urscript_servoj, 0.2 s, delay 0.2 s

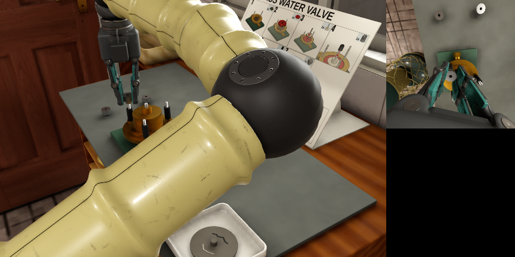R joints 115 25 86 99 -66 -93 -154, 680 44 1015, 0 0 -100, 74 -67 0, 19. Torso joints 455. Camera 197 -589 1405, 63 57 -53, 65 -76 -5
servoj([2.0072, 0.4325, 1.4998, 1.7201, -1.1597, -1.6213, -2.6919])
rq_move(211)
set_torso([0.455])

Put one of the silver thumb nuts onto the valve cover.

servoj([1.9981, 0.4353, 1.4867, 1.7328, -1.1705, -1.6028, -2.6884])
rq_move(255)
